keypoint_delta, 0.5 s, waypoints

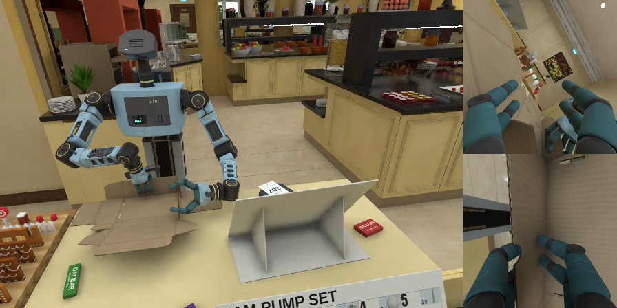R -381 656 1022, 11 94 32, 16 30 -94, 0, tips 18 -11 129, 19 3 129, -19 5 129, -19 -8 129. L -222 570 827, -92 -12 -37, -9 -86 50, 65, tips 19 41 131, 19 -41 131, -19 -41 131, -19 40 131. Base. Camera 1491, -1 44 90, 100 3 0

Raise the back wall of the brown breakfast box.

R500502500500501500499501500t500518491i501481489m501470478r501531477 L495486533484527564492489507t500500500i500500500m500500500r500500500 B500500500
